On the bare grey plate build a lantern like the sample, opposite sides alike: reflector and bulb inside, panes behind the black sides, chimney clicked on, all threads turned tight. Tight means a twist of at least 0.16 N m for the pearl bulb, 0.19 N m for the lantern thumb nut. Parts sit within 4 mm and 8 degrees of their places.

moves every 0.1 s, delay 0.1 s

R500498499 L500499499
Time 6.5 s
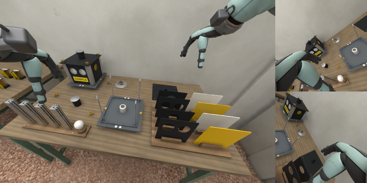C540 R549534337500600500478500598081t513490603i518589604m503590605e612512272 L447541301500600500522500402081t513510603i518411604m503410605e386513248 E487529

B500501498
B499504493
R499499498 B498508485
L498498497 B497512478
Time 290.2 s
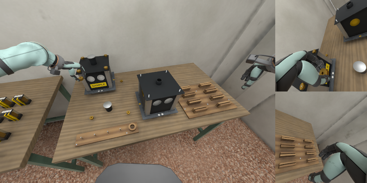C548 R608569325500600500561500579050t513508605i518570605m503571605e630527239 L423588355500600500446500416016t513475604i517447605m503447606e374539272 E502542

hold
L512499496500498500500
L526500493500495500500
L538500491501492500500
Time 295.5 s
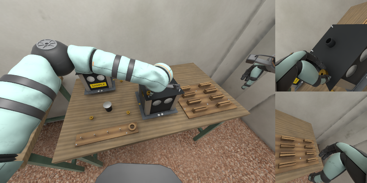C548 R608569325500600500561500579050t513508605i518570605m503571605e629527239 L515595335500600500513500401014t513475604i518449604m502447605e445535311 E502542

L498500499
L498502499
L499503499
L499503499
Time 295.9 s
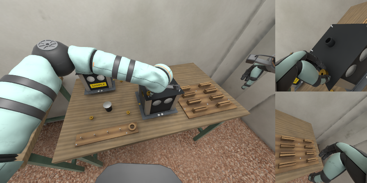C548 R608569325500600500561500579050t513508605i518570605m503571605e629527239 L515596335500600500513500401015t513475604i518449604m504447605e445535311 E502542

hold
hold
hold
L500503498
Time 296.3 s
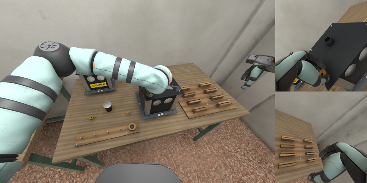C548 R608569325500600500561500579050t513508605i518570605m503571605e629527239 L515597335500600500513500401015t513475604i518449604m504447605e445536311 E502542

L499506498500504500500
L499504498500523500500
L499501496500544500500
L498499496500553500500
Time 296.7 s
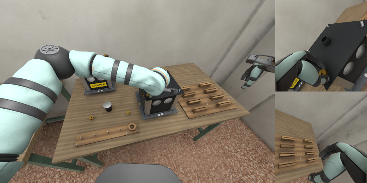C548 R608569325500600500561500579050t513508605i518570605m503571605e629527239 L515599335500600500505500400015t513475604i518449604m504446605e441540311 E502542

L497499496500555499500
L497499496500556499500
L497500497500556499500
L496500497500555499500
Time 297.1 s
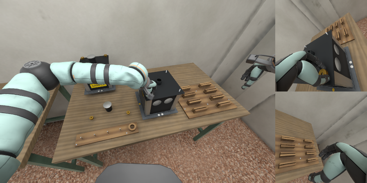C548 R608569324500600500561500579050t513508605i518570605m503571605e629527239 L515599334499600500426499433015t513475604i518449604m504446605e424550310 E502542

L496499498500555499500
L496499499499555500500t501485495m500512495
L496499500499555500500
L496499500499556499500
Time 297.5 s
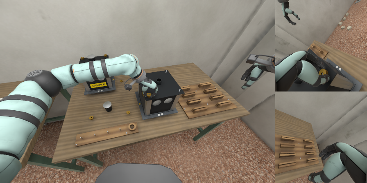C548 R608569325500600500561500579050t513508605i518570605m503571605e629527239 L514599334499600500400499510015t513474604i518449604m504446605e424558310 E502542

L496499500500552499500
L497499500500532499500
L498499499500511500500
hold
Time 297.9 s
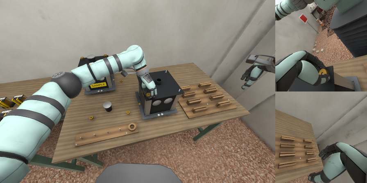C548 R608569324500600500561500579050t513508605i518570605m503571605e629527239 L513600334501600499430501571014t515474604i518448604m504447605e439560311 E502542

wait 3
Lt499492498i500503499m500506498
Lt500499500i500500501m500501500
Lt500501500i500499500m500499500
Lt500502500i500498500m500498500
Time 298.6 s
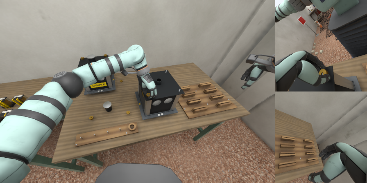C548 R608569325500600500561500579050t513508605i518570605m503571605e629527239 L513599334501600499431501572017t515475605i518447605m503445606e439560311 E502542

Lt500502500i500498500m500498500
Lt500503500i500497500m500498500
Lt499506500i500493500m500494500
hold
Lt498504500
hold
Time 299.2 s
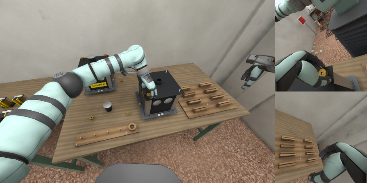C548 R608569324500600500561500579050t513508605i518570605m503571605e629527239 L513600334501600499431501572026t514480605i518442605m503441606e440560311 E502542

hold
hold
L497499501i500499501
L495499505
L492499503501497500500i500499500
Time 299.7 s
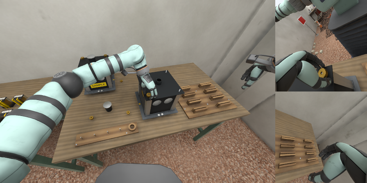C548 R608569324500600500561500579050t513508605i518570605m503571605e629527239 L513600334501600499431501572032t513482605i518439605m503438606e440560311 E502542

L488499494501491501500
L484499490500487500500
L482498493500487500500m501504499
L483498499500487500500m501506499
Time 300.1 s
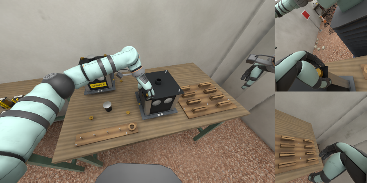C548 R608569324499600500561501579050t513508605i518570605m503571605e629527239 L508600333500600500423500564034t513483605i518438605m503434606e431560311 E502542

L487499506500486500500m501507498
L494499510499486500500
L500499512500486500500m499504499
L504500514500485500500m499504499
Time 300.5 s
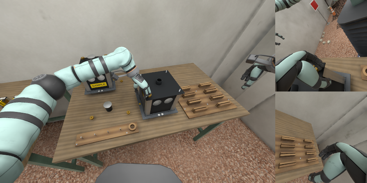C547 R608569325500600500561500579050t513508605i518570605m503571605e630527240 L504600335500600500412500548032t513483605i518438605m506438605e425561310 E502542

L506501514500485500500m499499501
L508501511500486500500m499497501
L511501506500486500500m498497502
L513500499501486501500i499496501m499497501
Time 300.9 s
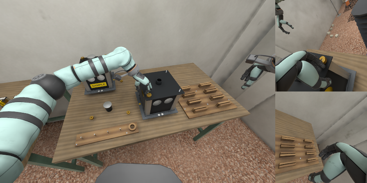C548 R608569325500600500561500579050t513508605i518570605m503571605e629527240 L506600341501600499404501528029t513483605i518442605m504441604e424560310 E502542

L512499490501486501500i499494501e498493500
L509499483500486500500i500494501e493492499
L505499480500486500500i500494501
L502499477500487500500
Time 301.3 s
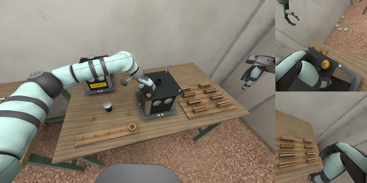C548 R608570324499600500561500579050t513508605i518570605m503571605e629527239 L511600338500600500400500507032t513483605i516438605m503439605e423558309 E502542

L499498477500487500500i501501500
L496498479500487499500i501503500
L493499482500487499500i501503500
L489499488500486500500m501506499
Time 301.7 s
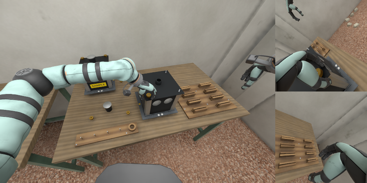C548 R608569325499600500561500579050t513508605i518570605m503571605e629527239 L511600329500600500401500484036t513483605i517436606m503434606e417554308 E502542

L486499495500486500500m501507498
L487499503500486500500m500506498
L489499509500486500500
L491501513500486501500
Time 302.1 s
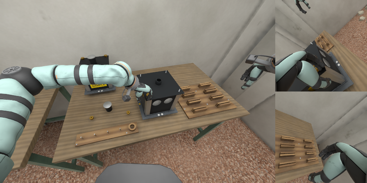C547 R608569325500600500561500579050t513508605i518570605m503571605e629527240 L507600328501600500406501466032t513483605i518438606m505439605e412551307 E502542

L493501515499486501500m499499501
L496501514499486501500m499498502
L501501513500486500500i500498500m499498502
L508500509501486500500m499498501
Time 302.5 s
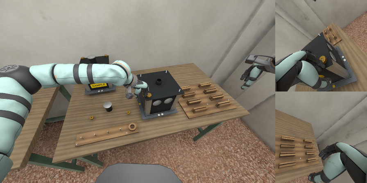C547 R608570325500600500561500579050t513508605i518570605m503571605e629527240 L505600334500600500416500445029t513483605i518442605m504441605e412550307 E502542

L514499503500486501500i500495500m500498500
L517499496500486501500
L517499490501486500500i500495500
L517499485500487500500i501497500
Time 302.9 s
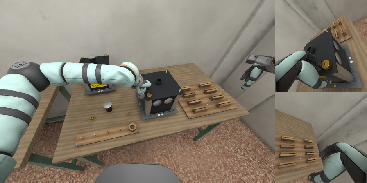C548 R608569325500600500561500579050t513508605i518570605m503571605e629527239 L510600335500600500430500429032t513483605i517437605m503439605e419549309 E502542

L516498484500487500500
L513498483500486500500i501503500
L508498482500487500500i500503500
L501499483500487500500m501506499
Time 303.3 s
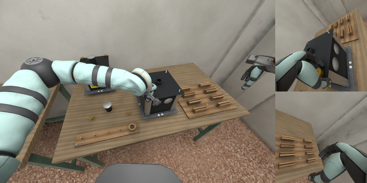C548 R608570324500600500561500579050t513508605i518570605m503571605e629527239 L516600330500600500444500417035t513483605i518436605m503434606e428547311 E502542

L493499486500486500500m500507499
L488499492500486500500m500507498
L485499499500486501500m499507498
L484500503500486501500
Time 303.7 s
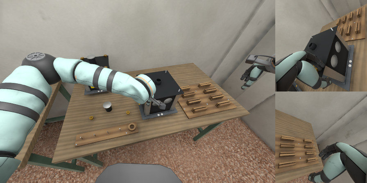C547 R608570325499600500561500579050t513508605i518570605m503571605e629527240 L513600325501600500464501407031t513483605i518438605m505441604e431543312 E502542

L485500505500486500500
L487501507499486500500m499499501
L491500511499486501500m499497501
L497500513500486501500i500495501
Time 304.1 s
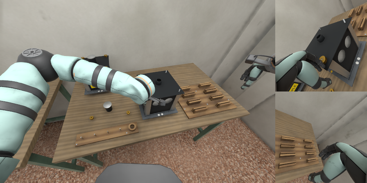C547 R608569325500600500561500579050t513508605i518570605m503571605e629527240 L508601328500600500484500401028t513483605i518442605m504442604e431540311 E502542

L506499512500486500500m500497501
L513499509500486500500i500494501
L517498505501486500500
L514498504500490500500
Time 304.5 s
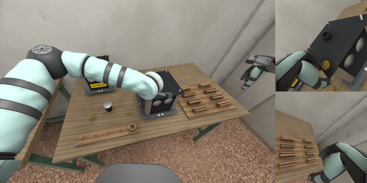C548 R608569325500600500561500579050t513508605i518570605m503571605e629527239 L512601332500600500506500400033t513483605i517436606m503439605e439538311 E502542

L505499506500495500500
L498499506i500502500
L496499503i500503500
hold
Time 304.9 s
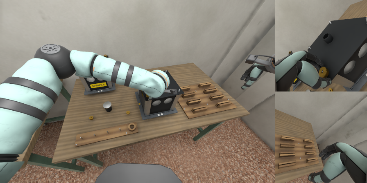C547 R608570325500600500561500579050t513508605i518570605m503571605e629527239 L514601335500600500513500401033t513483605i517436606m503438605e444538311 E502542

hold
hold
hold
hold
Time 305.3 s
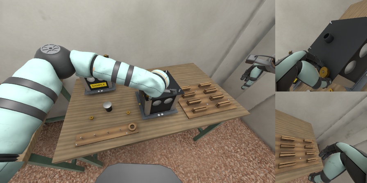C548 R608569325500600500561500579050t513508605i518570605m503571605e629527239 L514601335500600500513500401032t513483605i517438606m503438605e444538311 E502542

L499498499
hold
hold
L500499498
hold
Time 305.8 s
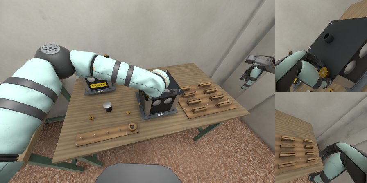C548 R608569325500600500561500579050t513508605i518570605m503571605e629527239 L514601335500600500513500401032t513483605i517438606m503438605e444538311 E502542

hold
L500498495
L502497491
L509497492
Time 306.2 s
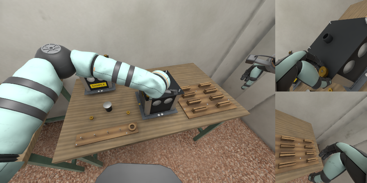C548 R608570325500600500561500579050t513508605i518570605m503571605e629527239 L514601334500600500513500401032t513483605i517438606m503438605e444537311 E502542

L514498495i500501499
L515499492
L513499487m501505499
L504498483m501507498
